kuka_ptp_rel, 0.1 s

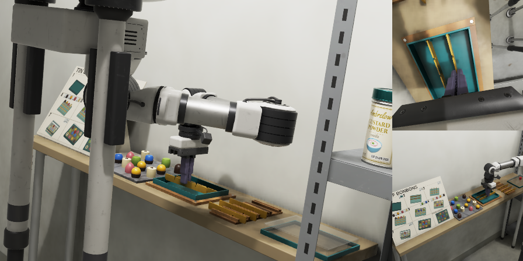R joints 55 88 -93 136 -94 91 -9, 569 66 39, 0 -3 -100, -100 1 0, 2. Torso joints 642. Camera -502 -987 440, 71 69 -17, 71 -70 12

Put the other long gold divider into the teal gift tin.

PTP_REL {A1 0.44, A2 -0.28, A3 -0.26, A4 0.13, A5 -0.43, A6 -0.45, A7 -0.28}
GRIP(0.1)
